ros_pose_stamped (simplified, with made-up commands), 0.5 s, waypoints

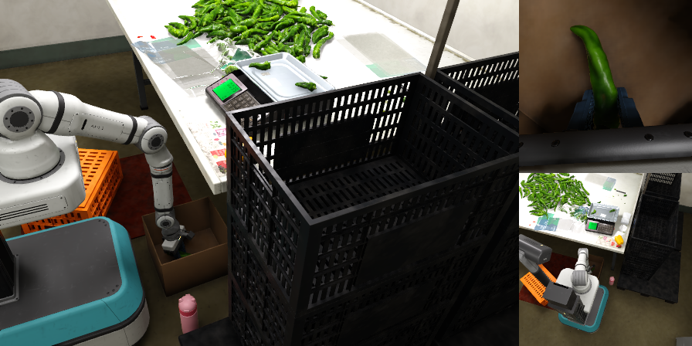R 432 107 24, 17 -6 -98, -64 -76 -7, 29. Camera 234 -1014 1378, 33 70 -64, 92 -40 4
pose: {position: {x: 0.4320, y: 0.1070, z: 0.0240}, orientation: {x: -0.935, y: 0.344, z: -0.090, w: 0.002}}
gripper: {position: 0.0292}

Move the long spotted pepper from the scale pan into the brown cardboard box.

pose: {position: {x: 0.4312, y: 0.1071, z: 0.0242}, orientation: {x: -0.935, y: 0.344, z: -0.091, w: 0.002}}
gripper: {position: 0.0699}
